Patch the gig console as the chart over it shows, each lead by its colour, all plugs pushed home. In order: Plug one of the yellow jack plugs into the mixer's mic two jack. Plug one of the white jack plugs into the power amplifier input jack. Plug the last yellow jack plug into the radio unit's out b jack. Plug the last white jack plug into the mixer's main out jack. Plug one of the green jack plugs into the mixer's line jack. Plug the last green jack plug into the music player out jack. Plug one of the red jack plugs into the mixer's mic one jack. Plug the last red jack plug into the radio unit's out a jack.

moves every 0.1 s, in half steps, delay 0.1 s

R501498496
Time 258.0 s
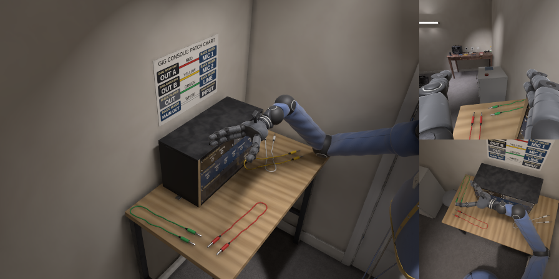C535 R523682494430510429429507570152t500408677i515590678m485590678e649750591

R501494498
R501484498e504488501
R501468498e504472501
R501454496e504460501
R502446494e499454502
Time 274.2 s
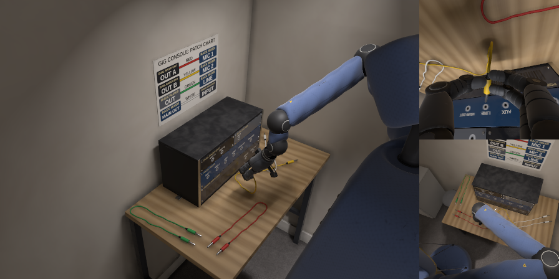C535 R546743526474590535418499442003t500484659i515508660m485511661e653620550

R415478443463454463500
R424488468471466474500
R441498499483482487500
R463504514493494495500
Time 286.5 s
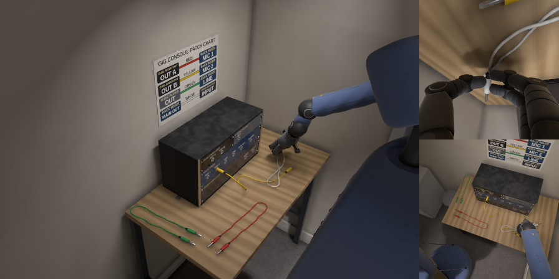C535 R594762595486584552410511457005t500483659i515509660m485512660e701633538

R447496384497466484500e461490518
R432494402480464480500t500510494m500491495e436486528
R422494433460464477500e430508527
R420494462445466475500e426530528
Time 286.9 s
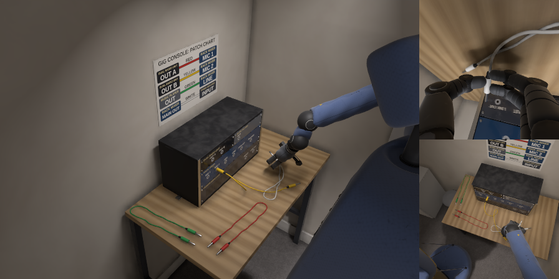C535 R584761571482585549424520438005t500483659i515509660m485512660e695632540

R420498485442472478500t500511493i500491495m500490495e405526531
R421498501451476484500
R431500513471486491500t500512493m500489495
R453502519489496496500t500513492m500489494
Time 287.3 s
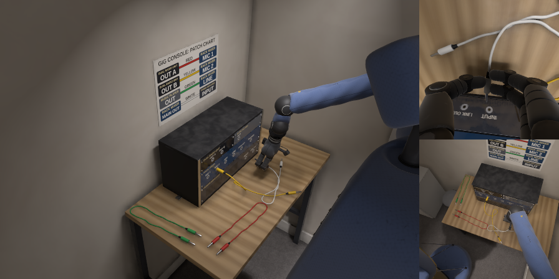C535 R566762566489599510443502418005t500483659i515509660m485511661e674636547

R478502513i500490495
Rt500514491i500490494m500488493
R501496498500500500500
hold
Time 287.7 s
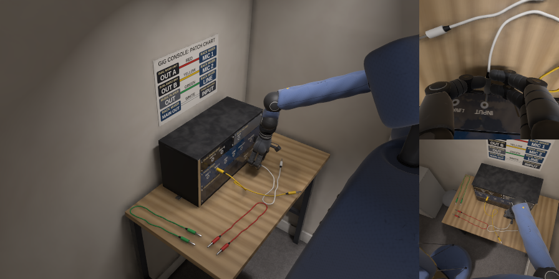C535 R562763569490599507443500418005t500483659i515509660m485511661e670636548

hold
R496494500497504497500
R493492502496506494500
R490492505496506494500t500515490i500489493m500487492
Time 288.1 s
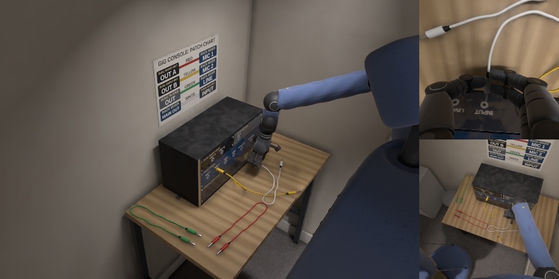C535 R561762569491599506442500418005t500483659i515509660m485511661e667636548

R490494505498504495500t500514491i500490494m500488493
R492494504
R492494504
R492496504
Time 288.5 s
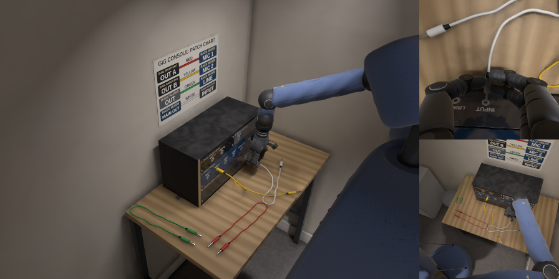C535 R560762570494600504440500420005t500483659i515509660m485511661e664636549

R490496505
R490498505
R490496505501500503500
R490496503t500516490i500488493m500487493
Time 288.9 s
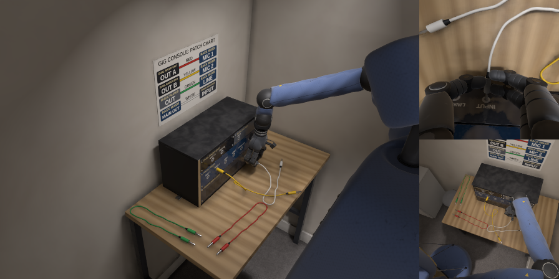C535 R558762572494600504440500420005t500483659i515509660m485511661e662636549

R490496505503500503500t500518488i500487492m500485491
R489496507t500519487i500486491m500484490
R487496506503500503500
R488496504
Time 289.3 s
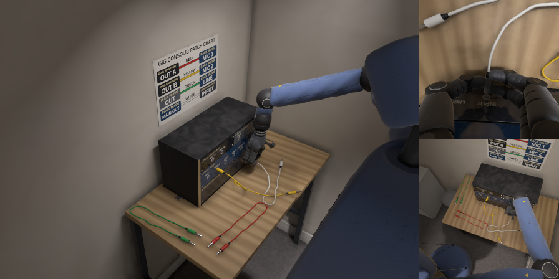C535 R557762573492600506440500420004t500483659i515509660m485511661e662636549

R487494506
R484494509
R484494509t500520487i500484490m500482490
R481494510
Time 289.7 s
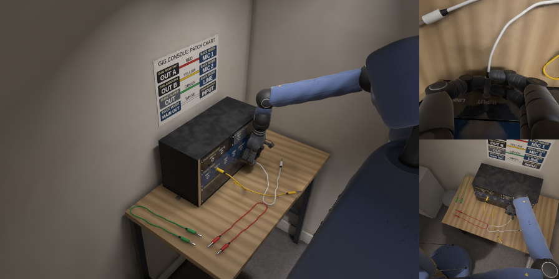C535 R556762574492599506440500420004t500483659i515509660m485511661e661637549

R484494509
R485494507
R486496508
hold
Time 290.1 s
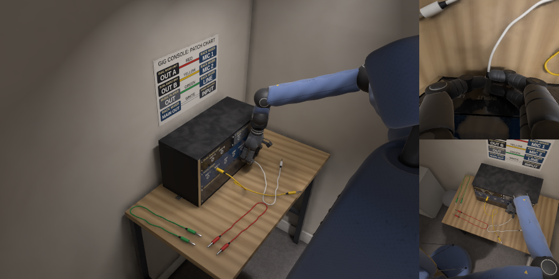C535 R554762575492599506440500420004t500483659i515509660m485511661e659637550

hold
R490494503
R493494502t500513492i500492494m500490493
R496494500t500501498i500505498m500503497
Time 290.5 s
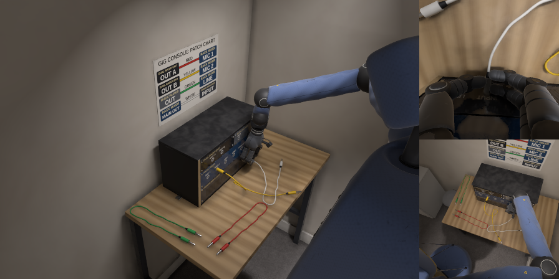C535 R554762575491599506440500420004t500483659i515509660m485511661e659637550

R496492499t500493501i500513500m500510499
Rt500491501i500515500m500512499
Rt500490501i500513501m500510501
Rt500497499i500505500m500504500
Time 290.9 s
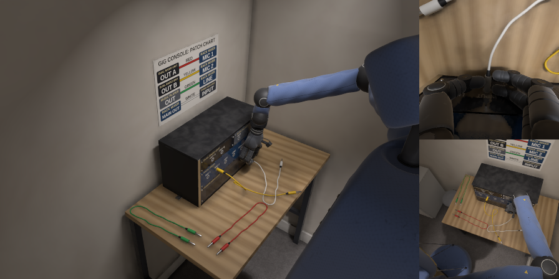C535 R553761576491599506440500420021t500477660i515520660m485521660e659637550

hold
Ri500499500
hold
hold
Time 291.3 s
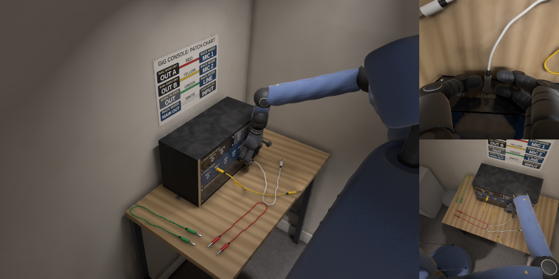C535 R553761575491599506440500420025t500476658i515523660m485523660e659637550

R501498496
hold
R501496498
hold
hold
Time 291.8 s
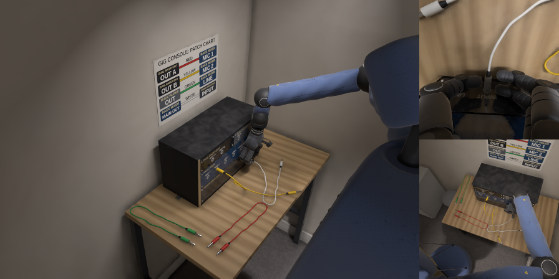C535 R554761575491599506440500420025t500476658i515523660m485523660e660637550

R508474490
R518450481504504501500
R533432468512516509500
R545432455522530515500e592478483
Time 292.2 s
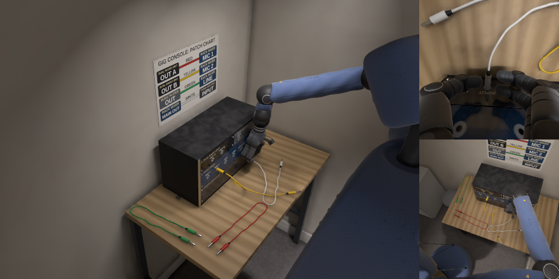C535 R556755573490599509438501421025t500476658i515523660m485523660e663635549

R547450449534544523500
R539478446541552532500
R540500444538558542500
R540504444531560548500t500499500i500501500m500501500
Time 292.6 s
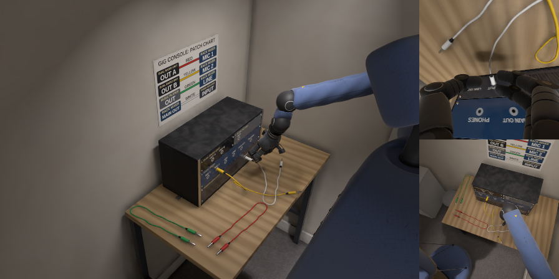C535 R565747564479591537416503446025t500476658i515523660m485523660e682633545

R543506441520564550500e566546471
R544506438509564550500m500502500e551534476
R546504438495564547500t500499500i500501500
R546504440483564545500t500499500i500502500
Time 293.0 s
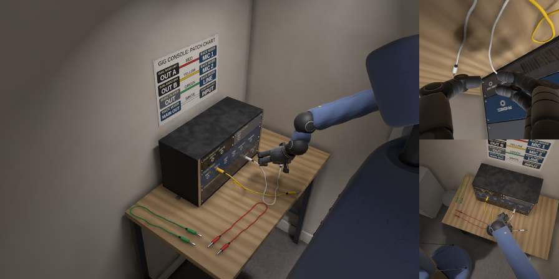C535 R575748551473576559405471494027t500475658i515524660m485524660e697642539

R538502448476558536500t500499500e519518490
R534500455473552526500t500499500i500501500e503510497
R530500458470548519500e491496501
R530500458462550510500
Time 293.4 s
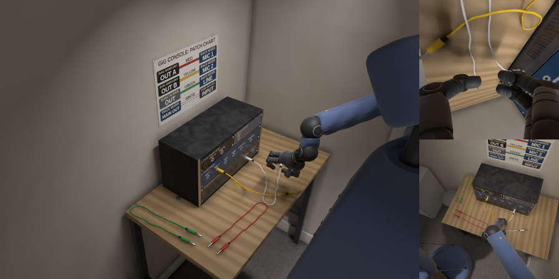C535 R583748543476580555417454531029t500474658i515525660m485525660e699645538

R530498460456554503500
R529498462449558494500
R528500464445560486500e461470518
R526504465447556481500e450454520
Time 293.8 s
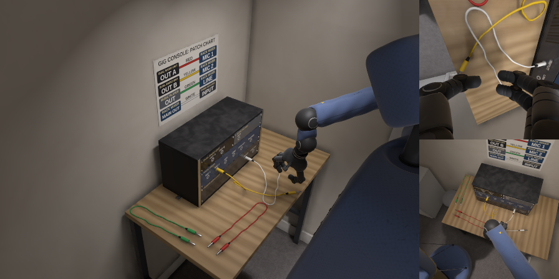C535 R589749534492594533438469573029t500474658i515525660m485525660e694641540

R522512470455550477500
R514524480468536482500
R509538488483520489500
R504530495
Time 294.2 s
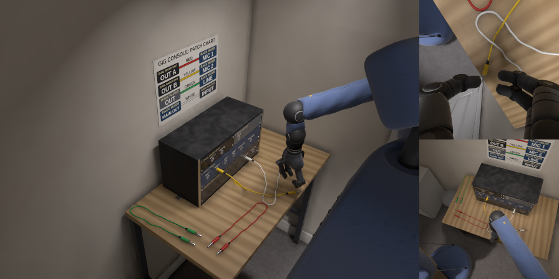C535 R594754529510599506463498593029t500474658i515525660m485525660e685636544

hold
hold
hold
hold
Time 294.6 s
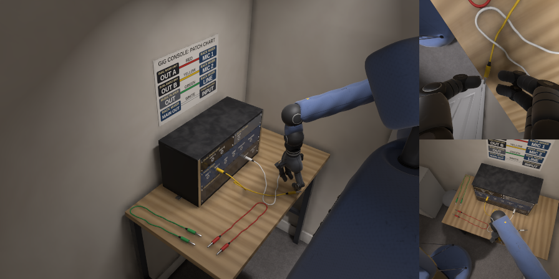C535 R594756528511599505464499593029t500474658i515525660m485525660e684638544

hold
R501514498e496496500
R501532496e486488503
R501548496501500498500e478482509
R501554496e480496508
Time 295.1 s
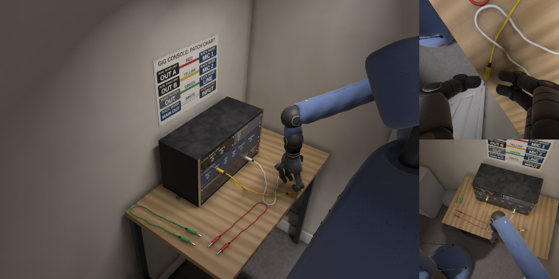C535 R594760528511599505464500593029t500474658i515525660m485525660e682637545

R501550498e486512503
R501540498t500505500i500496500m500496500e496518500
R501526498i500495500m500495500
R500516496t500505500
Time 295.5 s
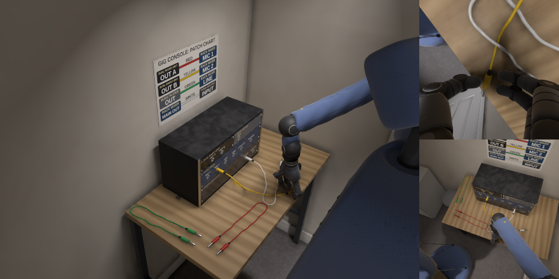C535 R595772528512599505464500593025t500476658i515524660m485523660e677638546

R500508496t500503500i500495500m500495500
R499504497t500502500i500496500m500495500
Rt500502500i500496501
Rt500503500i500497501m500495500
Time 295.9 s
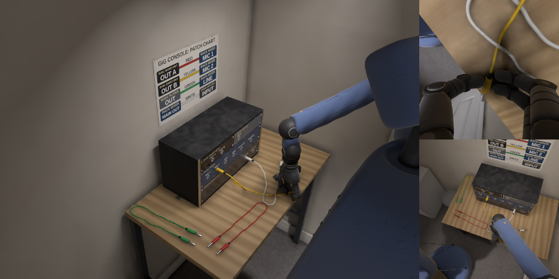C535 R595773528512599505464500593017t500479659i515519659m485518660e677639546

R501502496t500503500i500497502m500495500
Rt500504500i500497502
Ri500497502m500495500
Rt500499500i500502502m500500501
